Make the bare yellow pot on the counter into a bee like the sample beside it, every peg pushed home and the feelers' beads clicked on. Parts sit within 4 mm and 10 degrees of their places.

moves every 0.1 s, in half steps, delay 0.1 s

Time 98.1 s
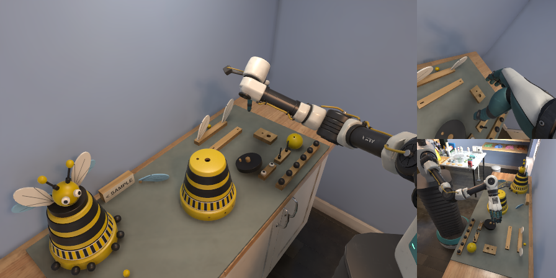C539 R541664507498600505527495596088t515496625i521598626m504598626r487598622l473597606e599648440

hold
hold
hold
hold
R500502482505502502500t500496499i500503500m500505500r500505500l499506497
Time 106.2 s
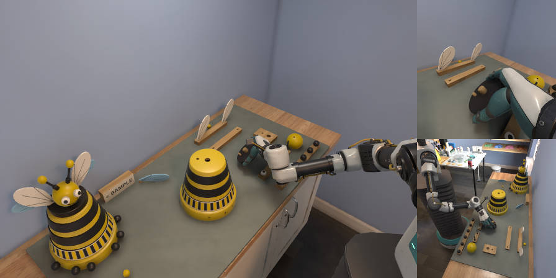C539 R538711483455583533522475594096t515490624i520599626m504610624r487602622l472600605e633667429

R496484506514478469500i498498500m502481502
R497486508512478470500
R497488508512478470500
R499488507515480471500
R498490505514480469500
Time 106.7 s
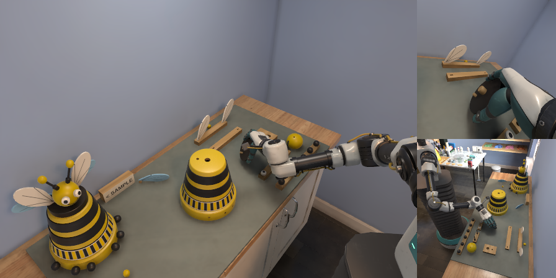C539 R538709486473590535495462592096t515492624i520598626m504610625r487601623l472598606e632664432

R498490505514480469500
R498492505514480469500
R500492504514480469500
R500494504512480470500
R498494505512482470500i499498501m502479502r501496501
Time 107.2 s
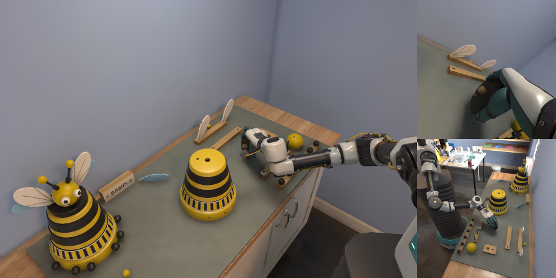C539 R539707488492590544465457583096t515492624i520598626m504610625r487601623l472598606e630663432

R498496505513482467500
R497498504513482467500
R497500504513480467500
R497500504513480467500i499499500m501480502r501499500
R496500502514480469500
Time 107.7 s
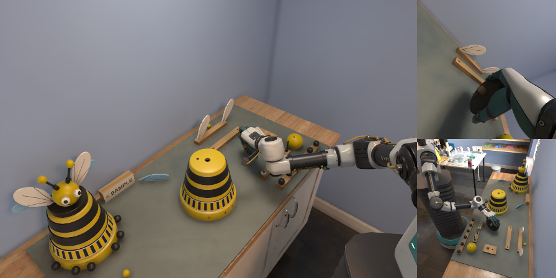C539 R539708491510584553440462571096t515492624i521598627m504610625r487599623l472598606e628666430

R496502502514482469500
R496504502513482467500
R495502503511482468500
R495504503511482468500
R493506503513482467500
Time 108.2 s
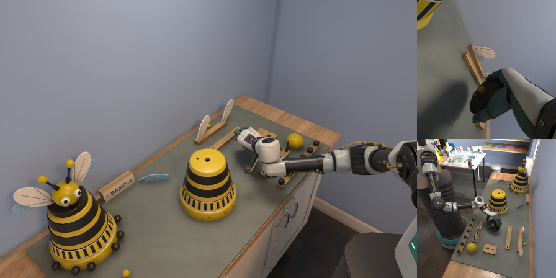C539 R539709492521574563423473557096t515492624i521598626m504611625r487599623l472598606e625670428

R492508502513482467500
R491506500513482467500
R491508500513482467500
R491508500514482469500
R491510500512482470500
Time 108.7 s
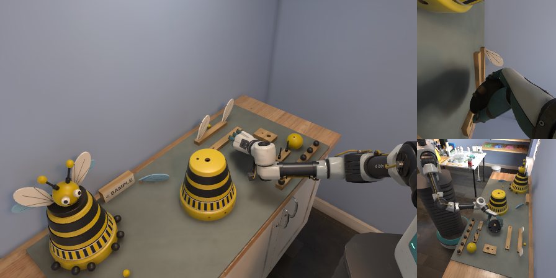C539 R537711494530557576409494540096t515492624i521598626m504611625r487599623l472598606e620676422

R493512499511484472500
R495512498508488480500
R497508499505492487500
R498502496504496494500
hold
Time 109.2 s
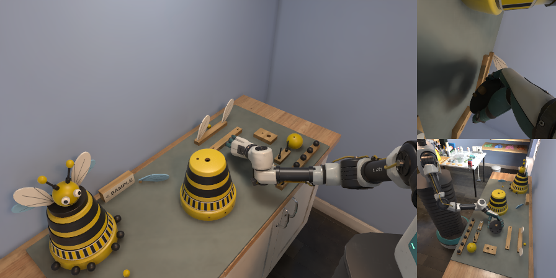C539 R535714494531547582405507532096t515492624i521598626m504611625r487599623l472598606e617679420

R501496497500500500500
hold
hold
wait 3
R502494499
hold
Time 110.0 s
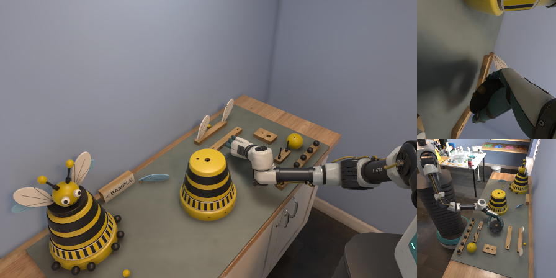C539 R535714494531547582405508531096t515492624i521598626m504611625r487599623l472598606e617679419

hold
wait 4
R501498497
R501504497
R501508497
R500508496
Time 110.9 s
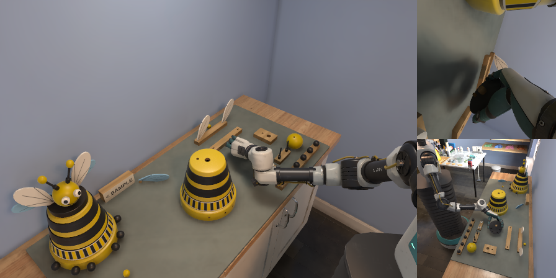C539 R536715494531547582405508532096t515492624i521598626m504611625r487599623l472598606e617679419

R498506496
R499508498
R499508498
R501508497
R501506497502498499500m500479502
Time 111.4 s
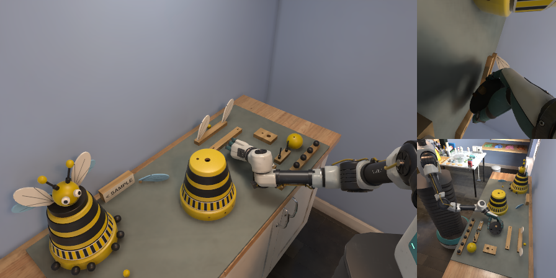C539 R536718494531547582405508532096t515492624i521598626m504611625r487599623l472598606e616680418

R501504497
R501504497
hold
R499500498
R499500498
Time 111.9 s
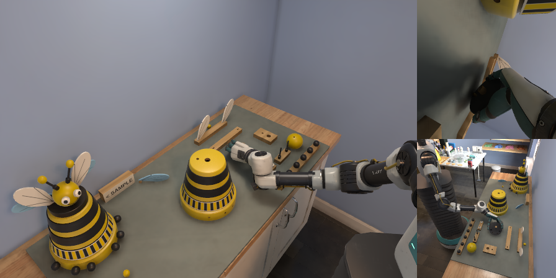C539 R536720494531546583405508531096t515492624i521598626m504611625r487599623l472598606e616681417

R501500497
hold
R501498497
hold
hold
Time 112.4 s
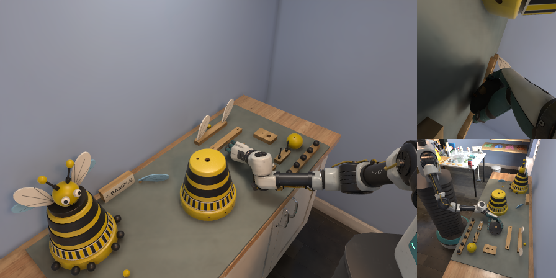C539 R536720494531546583405508531096t515492624i521598626m503611625r487599623l472598606e616681417

Rt499518503i500499500m501483502
R500500496496502500500t499514503i500501500m501485502r501501500
R497502495494502501500t499512503i500502500m501486502
R497502493t499510502i500503499m501487502r501502499
R498502492496500502500t499510502m501487502r500503499
R498502492495500503500t499509502i500503499m501488502
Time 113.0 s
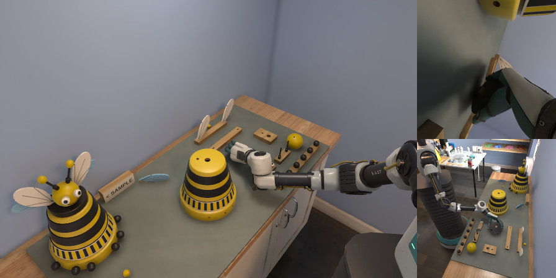C539 R535721493531549582405508531096t515491624i521598626m503612624r488601623l472598606e615681416

R498502492495500503500t500508502r500501500
R498502492495500503500
R498502490495500503500t502508502
Rt503508502
Ri499503499m502489501
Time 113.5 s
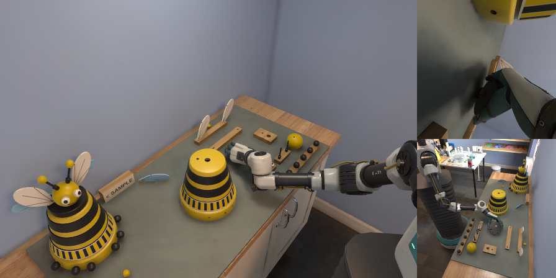C539 R535722492530553579405508531096t513490624i522599626m503611624r486602622l472598606e615681416

Rt502507502
Rr501501500
hold
Rt501505501i499501499m501494501r501500500
Rt500501500i500501500m500499500r500499500
Rt500498499i500502499m500502499r500502500l500502499
Rt500496499i500506498m500504498r500504499l500504497
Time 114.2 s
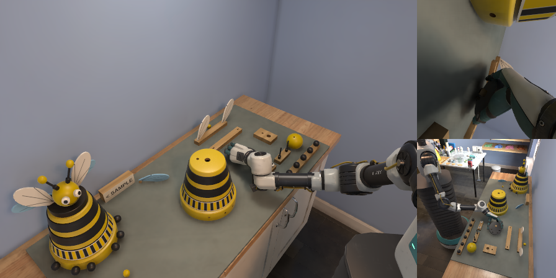C539 R535722492530553579405508531096t514490623i522598627m503612624r486602622l472598606e615681416

Rt500492497i500515494m500508494r501509496l501508495
Rt501485493i500525486m501515487r501517490l499518487
Rt501484491i499526483m501510491l500514490
Rt502489493i499521481m501504497r501511493l499512491
Rt500495496i500506494m500498501r501506496
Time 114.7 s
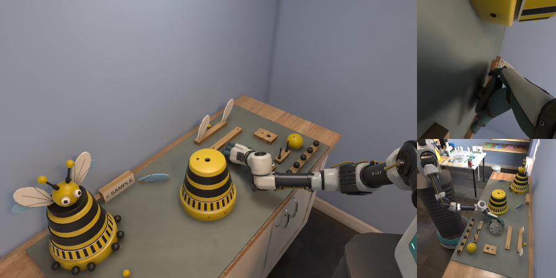C539 R535723491530553579405508531096t515473616i521623613m504626612r487619613l472615594e615681416

Rt500499498i500498502l500504497
Rt499500499i500494506r500502499
Ri500496504
Ri500497503l500501499
hold
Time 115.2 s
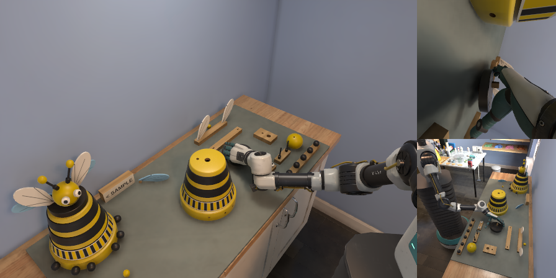C539 R534722492530553579405508531096t515470613i521624612m504623614r488624611l471619591e615681416

Ri500498502
hold
hold
Ri501499500
hold
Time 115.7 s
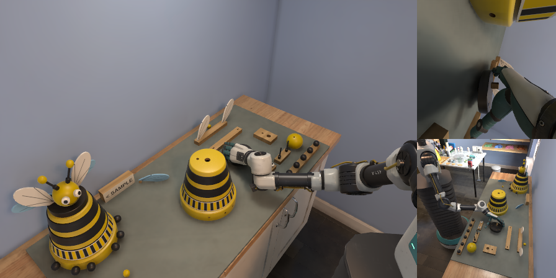C539 R534722492530553579405508531096t515471613i521623614m504623614r488624611l471620590e615681416

hold
R501490497496500500500
R500472496490500502500
R499454494483500506500i500500499
R499444494479500508500
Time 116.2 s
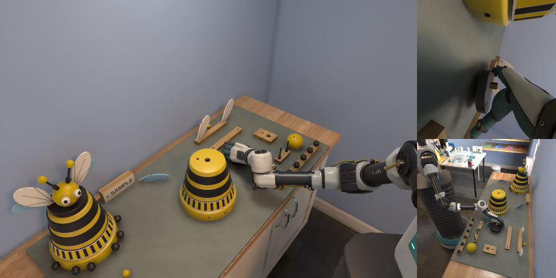C539 R534721491530556577405508531096t515471613i522622614m504623614r488624611l471620590e616680418

R497446495477500509500
R499454494481500507500i499501500
R498468492486500504500
R499482494
hold
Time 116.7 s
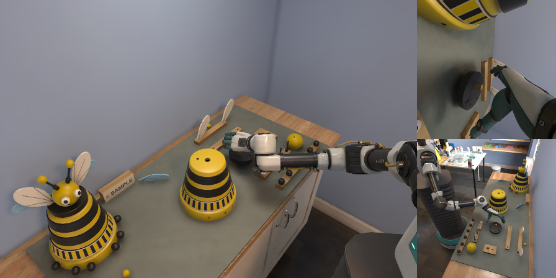C539 R534710490526569567405507529096t515471613i521623613m504623614r488624611l471620590e621669429

hold
hold
hold
hold
hold
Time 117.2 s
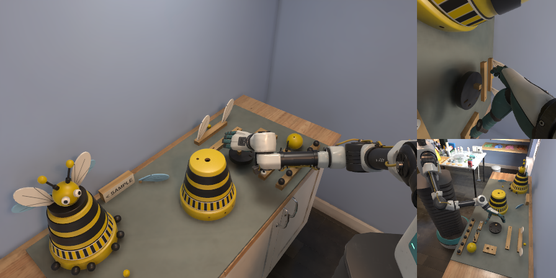C539 R534710490526570567405507529096t515471613i521623613m504623614r488624611l471620590e621669429

hold
hold
hold
hold
hold
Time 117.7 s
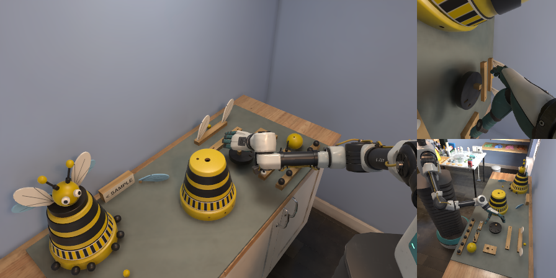C539 R534710490526570567405507529096t515471613i521623613m504623614r488624611l471620590e621669429

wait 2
R501496502497506504500t500505503i500495504m500496504r500495504l501496504
R500494504493514508500
R505490506489520514500t500504502i500498502m500498502
R511488508485526516500t500502501i500499500
R513488509485528516500t501500500i500499501m500498501
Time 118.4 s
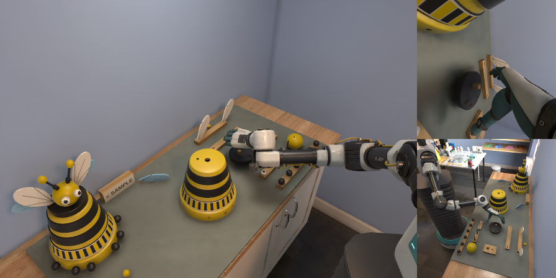C539 R535709491527575560408503539096t515475616i521619616m504620617r488619614l472616593e621668430

R511488510484530518500t500498499i500497502
R511488510484530518500t500501500i500496502m500497501
R510486511484530518500t500501500i501500500m500499500
R507486510485530516500
R504488509485532516500i500502499m500501500
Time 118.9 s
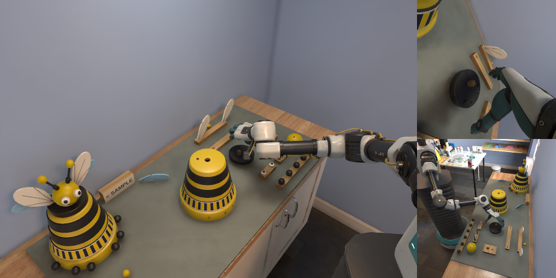C539 R538707493528588539423496564096t515476616i521617617m504618618r488619614l472616593e621661435

R502490510486532518500t500499500
R500490509488532517500
R499490507490532516500
R495492504490532516500
R493494503490532516500
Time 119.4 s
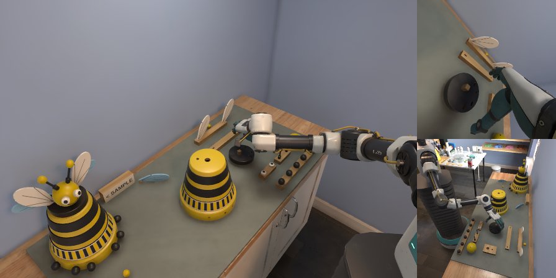C539 R538706495523594523443494582096t515476616i521618617m504619618r488619614l472616593e617661435

R492496502490534516500
R489498501490534516500
R490500498492534515500
R489502496493534514500
R488502494494534516500
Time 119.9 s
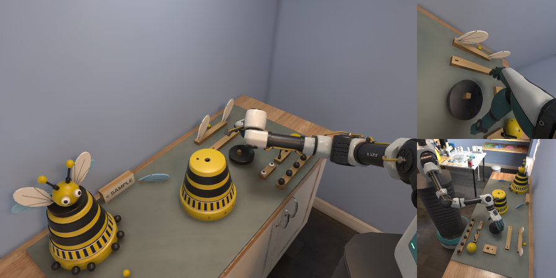C539 R535707495515599509470495595096t515476616i521618617m504619618r488619614l472616593e610664432

R488504493494534516500
R489504490495534513500
R490508489494532512500
R493508490496526511500
R497506493497520508500
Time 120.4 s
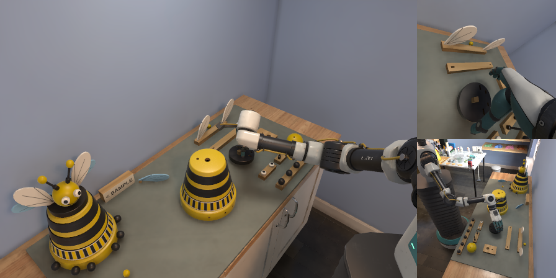C539 R531709493503600501501499600096t515476616i521618617m504619618r488619614l472616593e601669427

R499502494498512505500
R500498496499506503500
hold
hold
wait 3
R502516499
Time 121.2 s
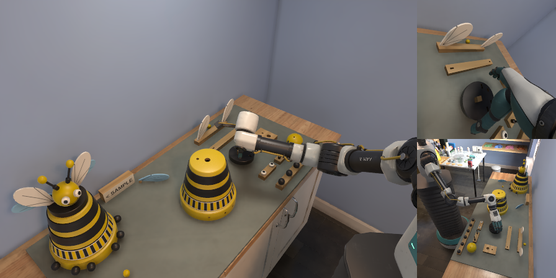C539 R531710493500600500507500600096t515476616i521618617m504619618r488619614l472616593e599669426

R504536498500498500500
R503544496
R503538496
R501532497
R501528497
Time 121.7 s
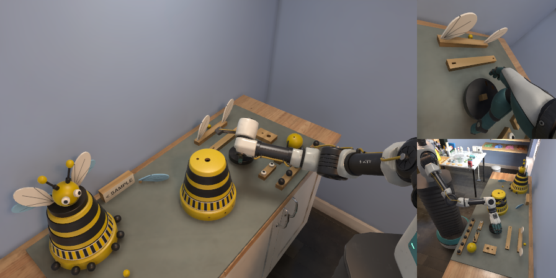C539 R531719493501600500506500600096t515476616i521618617m504619618r488619614l472616593e598672423

R501516497
hold
R501496497
Rt500502502i500494504m500494504r500493504l500494505
Rt500512507i500488507m500488507r500487507l500489509
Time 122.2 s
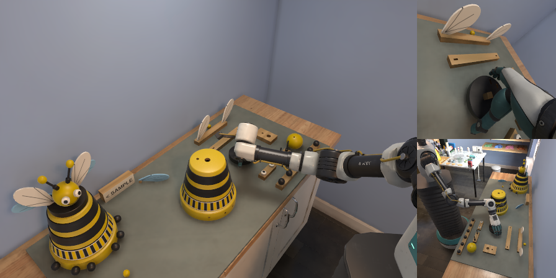C539 R531722493501600500506500600096t515476616i521618617m504618618r488619615l472616594e598673422

Ri500488507m500488507r500487506l500489508
Rt500510505i500487505m500488504r500488504l500492505
Rt500507503i500497501m500500499r500496501
Rt500516504i500493502m500500499
Rt500526506i500492503m500498500r500499500
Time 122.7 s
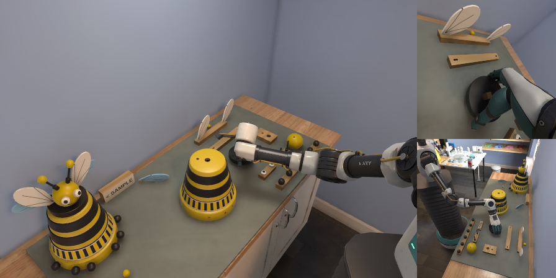C539 R531722493500600500506500600096t515482621i521608623m504607624r488604621l472603603e598673422

Rt501529506i499489503m500495501r500496501
Rt501526506i499487504m501493501
Rt500523504i499484504m501492501r501494502
Rt499522504
Ri499486504
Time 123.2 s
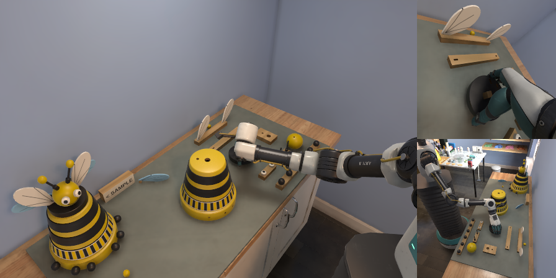C539 R531722493500600500506500600096t516487623i521608623m504608624r487605622l472603603e598673422

hold
Ri499489503r500496501
R501488497
R501468497
R501444497498496501500
R497430495496488500500
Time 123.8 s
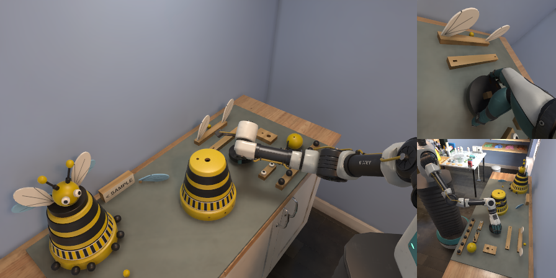C539 R531719493500600500506500600096t515487623i521608623m504608624r487605622l472602603e598672423

R492422488492478497500
R485420478489468496500
R478422473489464496500
R472426469490460498500
R469428468493460499500
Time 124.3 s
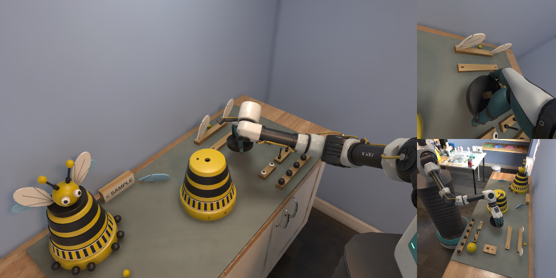C539 R527699488504600492479509597096t515487623i521608623m504608624r487605622l472603603e603663432

R471430467493460499500t498522504r501496501
R475432466493460499500
R477434465495460498500
R477438465496460500500
R477442465496460500500
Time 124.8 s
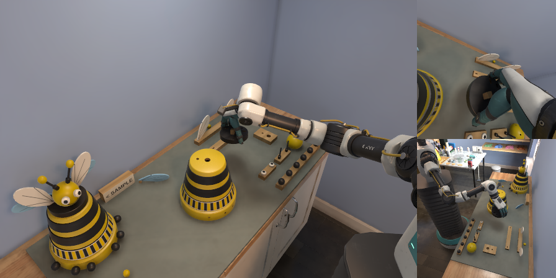C539 R520683479509599489447514583096t515487622i521608623m504608624r487605622l472603603e602656437

R478446464496460500500
R477450462497460499500
R477454462498460501500
R479456461498460501500t499521504m500492501
R480460463498460501500
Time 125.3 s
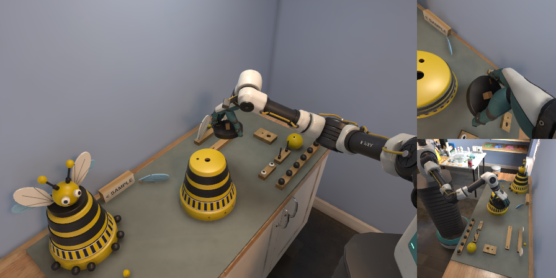C539 R514671471512599491421515559096t515487622i521607623m504608624r487605622l472603603e598652438

R479464461497460499500
R481468460497460499500
R481470460498460501500
R483472459499460503500
R483476459497460504500
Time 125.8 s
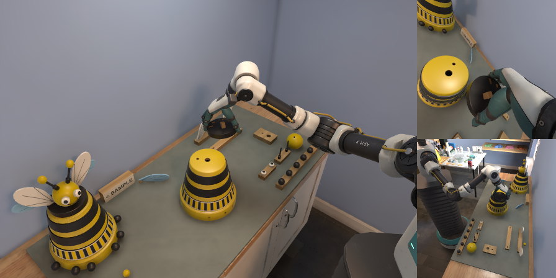C539 R509665462515599494406516531096t515487622i521607623m504608624r487605622l472603603e592652436

R483480459496460502500
R483482459497460504500
R485486459497460504500t500520504
R487490459497460504500
R487492459497462504500
